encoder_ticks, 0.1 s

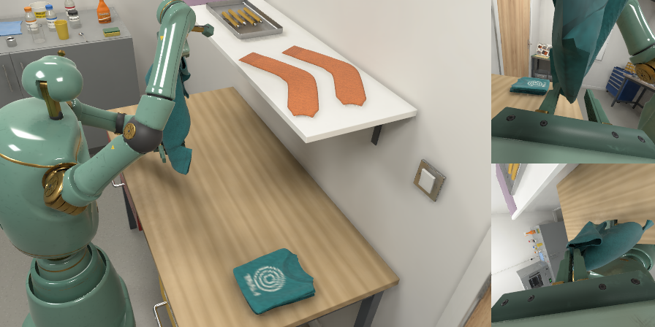R joints 146 24 -70 56 -91 124 -162, 460 -87 615, 13 69 -71, 4 -72 -70, 5. L joints 59 24 -52 112 122 -46 -35, 426 -94 245, -13 -99 1, -99 13 -1, 45. Torso joints 241. Base. Camera 163 -1237 1142, 33 71 -62, 92 -40 3
3711,2323,1253,2681,1017,3462,210,5,2721,2317,1453,3317,3441,1527,1648,45,241,0,0,2048

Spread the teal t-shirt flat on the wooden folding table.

3710,2323,1254,2681,1017,3461,209,0,2727,2306,1444,3313,3423,1537,1657,45,241,0,0,2048
